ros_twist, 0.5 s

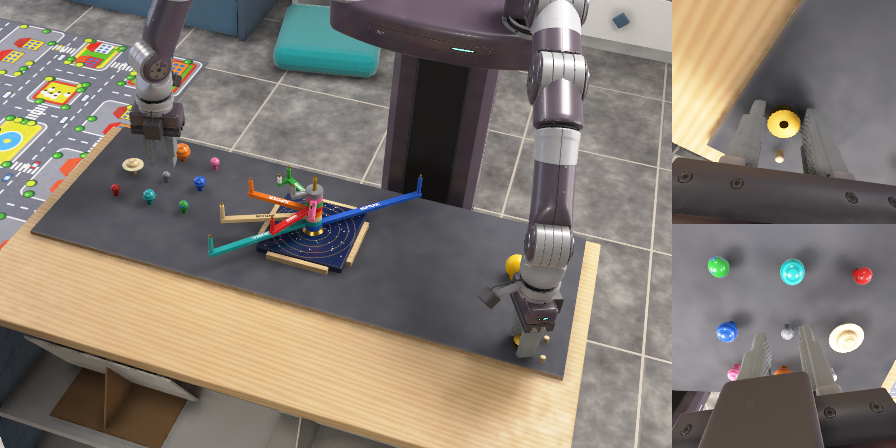R 422 -452 82, 0 1 -100, 25 -97 -1, 31. L 584 308 24, 0 0 -100, -90 -44 0, 37. Base. Camera 1635 268 1156, -72 -21 -67, -32 95 5

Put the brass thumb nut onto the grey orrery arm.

right_twist: {linear: {x: 0.000, y: 0.000, z: 0.000}, angular: {x: 0.00, y: 0.00, z: 0.00}}
right_gripper: {position: 0.031}
left_twist: {linear: {x: 0.000, y: -0.002, z: 0.012}, angular: {x: 0.01, y: 0.00, z: 0.01}}
left_gripper: {position: 0.000}
cmd_vel: {linear: {x: 0.000, y: 0.000}, angular: {z: 0.000}}
